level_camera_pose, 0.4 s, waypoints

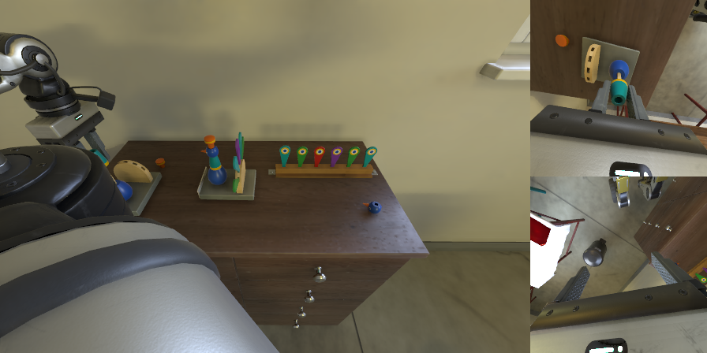R 308 94 -48, 0 100 0, -71 0 70, 110. L -379 295 362, 0 100 0, -3 0 -100, 29. Base. Head 45 44. Camera 445, 0 69 72, 100 0 0
R577523238500600500429500570110 L405574340500600500497500400029 B500500500 E500500

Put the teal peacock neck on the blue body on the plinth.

L405579340500600500496500400000 E499500
